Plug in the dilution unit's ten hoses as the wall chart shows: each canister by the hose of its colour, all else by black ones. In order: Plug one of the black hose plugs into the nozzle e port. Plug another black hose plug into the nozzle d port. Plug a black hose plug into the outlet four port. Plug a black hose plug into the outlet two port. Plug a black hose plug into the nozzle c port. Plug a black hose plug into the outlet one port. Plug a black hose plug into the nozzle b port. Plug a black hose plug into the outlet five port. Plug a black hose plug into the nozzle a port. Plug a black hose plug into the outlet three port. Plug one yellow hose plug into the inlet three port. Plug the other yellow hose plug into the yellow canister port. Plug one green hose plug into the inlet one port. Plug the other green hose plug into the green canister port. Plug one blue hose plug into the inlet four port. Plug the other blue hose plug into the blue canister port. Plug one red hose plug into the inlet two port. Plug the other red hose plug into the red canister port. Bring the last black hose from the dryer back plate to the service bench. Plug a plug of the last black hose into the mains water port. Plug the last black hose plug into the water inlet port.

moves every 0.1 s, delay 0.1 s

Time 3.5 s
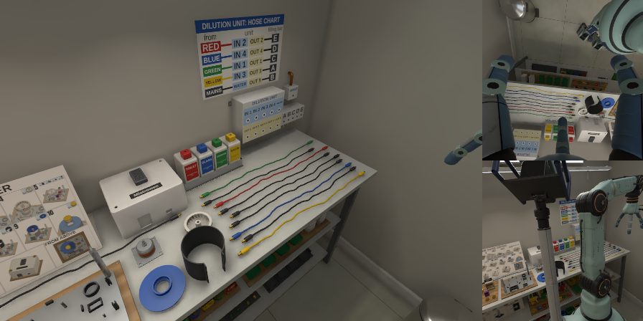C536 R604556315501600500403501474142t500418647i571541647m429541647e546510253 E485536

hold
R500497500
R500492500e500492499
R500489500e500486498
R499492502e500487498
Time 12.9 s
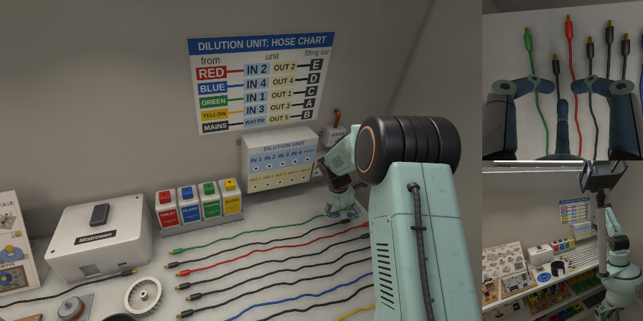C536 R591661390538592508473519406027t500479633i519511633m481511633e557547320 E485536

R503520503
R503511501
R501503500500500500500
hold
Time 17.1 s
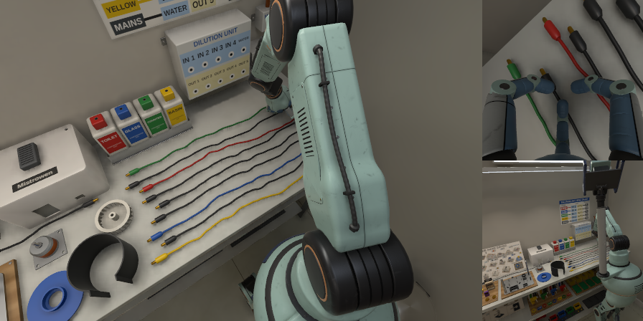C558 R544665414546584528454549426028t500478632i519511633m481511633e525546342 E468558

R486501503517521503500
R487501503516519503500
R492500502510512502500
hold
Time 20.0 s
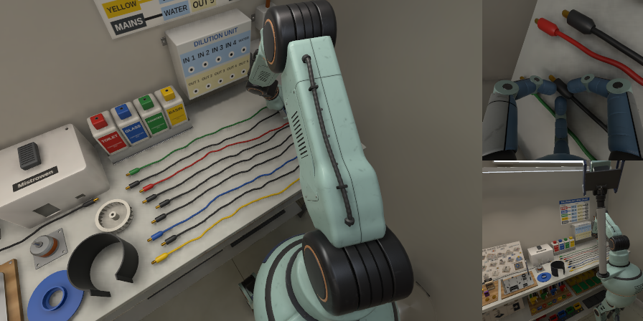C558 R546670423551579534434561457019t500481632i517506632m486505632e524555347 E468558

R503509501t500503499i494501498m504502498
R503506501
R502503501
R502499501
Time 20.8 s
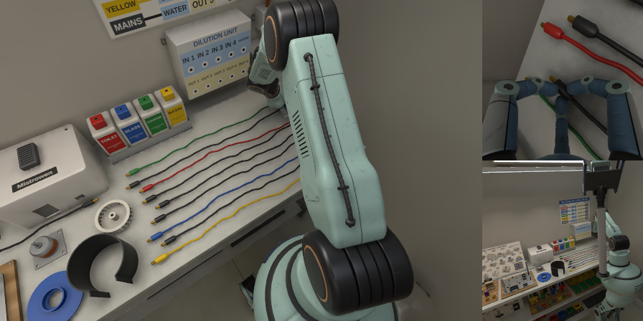C558 R546667423552579534434562457015t500484630i515507631m487505631e524553346 E468558

R500482500t500502499i493498496m507498496
R500489500t500502499i492497495m508498495
Rt500502499i491497495
R500500500m509498495
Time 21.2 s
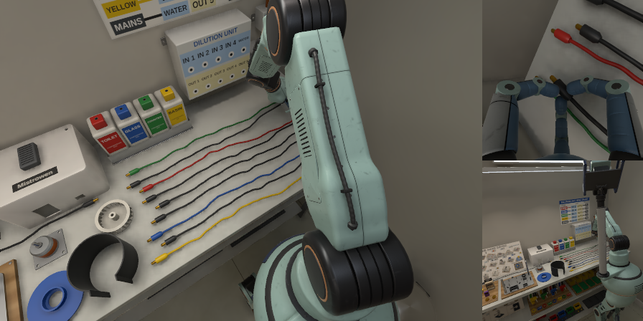C558 R546661423552579534434562457014t500486629i515507631m487505631e524549344 E468558

hold
Rt500501500m509498494
Ri491497494
hold
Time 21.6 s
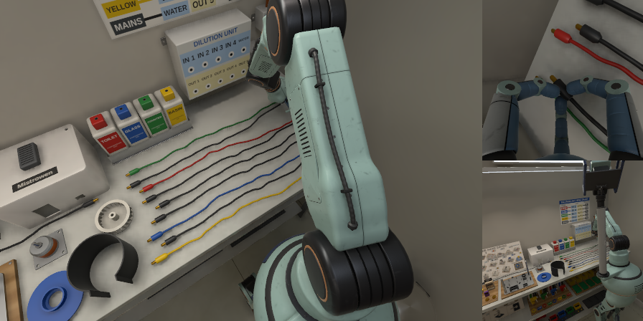C558 R546661423552579534434562457013t500487629i515506631m487505631e524549344 E468558

Rt500500501i492498495m509499495
R502490501501496501500t500498501i493499496m507500496
R504475503502490502500
R509461506503485503500t500499501
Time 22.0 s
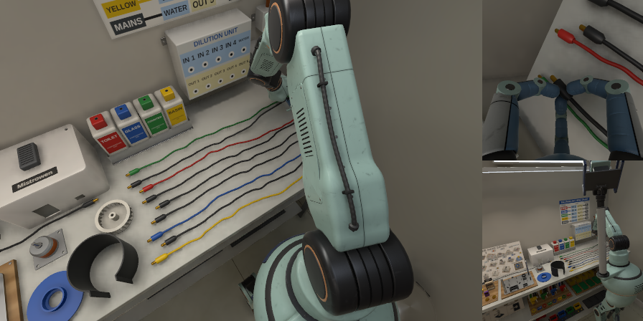C558 R547658423550579537436562455014t500486629i515506631m487505631e525547342 E468558

R514455510505483503500m508500496
R517452514506481503500
R518452516507481502500
R519451516508481500500t500501500i492498495m508499495
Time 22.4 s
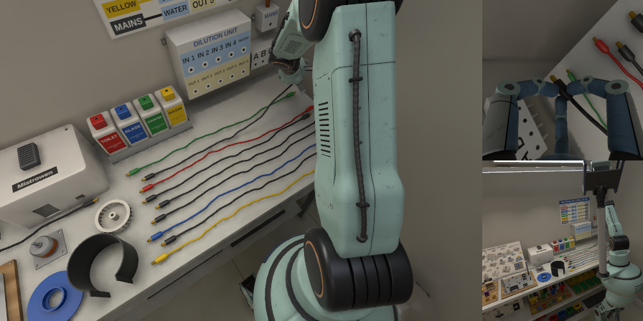C558 R552638429534577554447563444014t500486630i515507631m487505632e533532333 E468558

R519452516508481499500m509499494
R519452516509482498500t500502499i491497494
R519452517509482497500m510499493
R518454519509481496500
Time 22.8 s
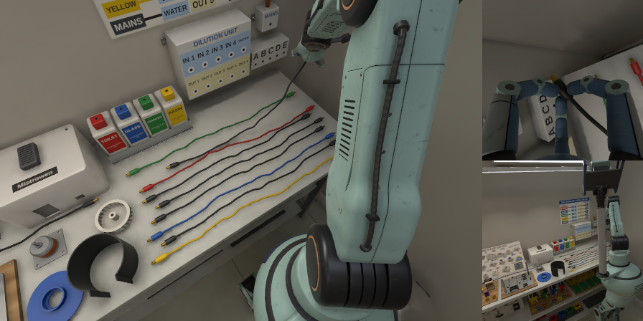C558 R560616437518568571465572440014t500486630i515507631m487505631e541523323 E468558

R517456523508480495500t500501500
R508483521505480495500i490497494
R496518517500479496500
R488539514497479496500
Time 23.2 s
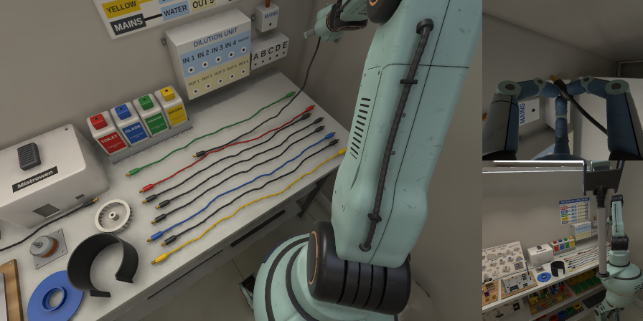C558 R564605445499561579490579439013t500487629i515507631m487505631e548521322 E468558

R487544510496479497500
R486544509496478498500
R486543512497477498500
R486540515499478498500t500500501
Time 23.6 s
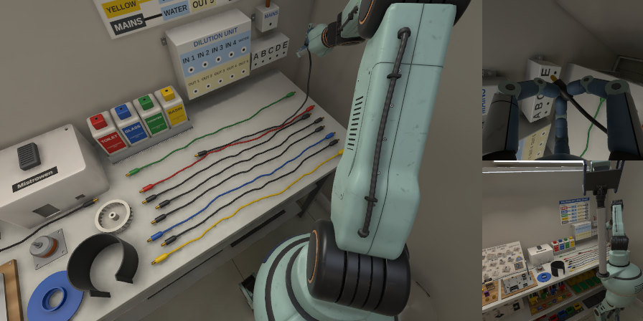C558 R558624450477566572515575435013t500487629i515507631m487505631e553533333 E468558

R486535517501480498500m511499494
R488527516503484499500
R490521515503487499500
R492515513502492499500
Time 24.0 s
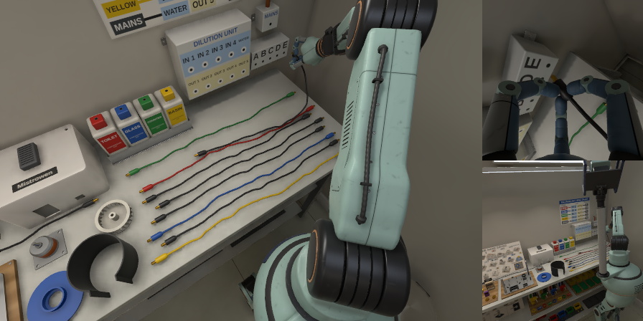C558 R552638456460566564534575443013t500487630i515507631m487505631e558549344 E468558

R493511510m511500493
R495506506
hold
R500500501
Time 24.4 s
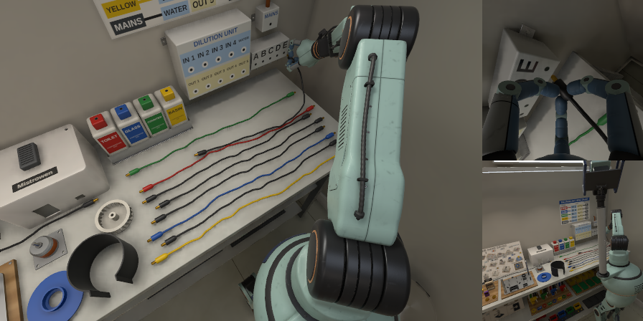C558 R549642460458566562537575446013t500487630i515507632m487505631e558556348 E468558

hold
hold
R499500502500499500500
R497500505
R496501506500499500500
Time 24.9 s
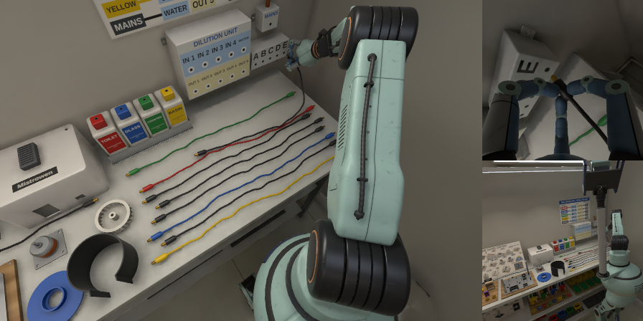C558 R549642461457566562538576446013t500487630i515507632m487505631e558557349 E468558

R496501506501498500500
R497501506i489497493
R497500506
R496499505502500502500
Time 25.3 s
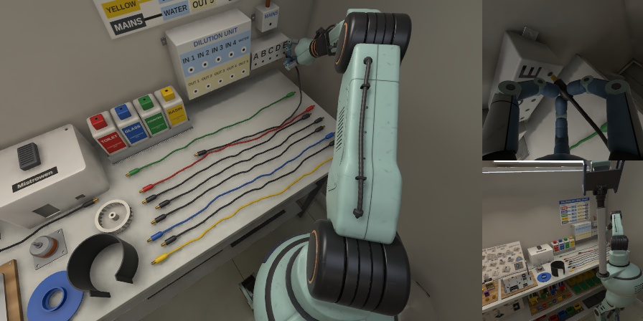C558 R547642463456565562539576448013t500487630i515507632m487505631e558560350 E468558

R497498504505500503500
R499498502504500503500
Rt500502499i491497495m508497495
Rt500502498
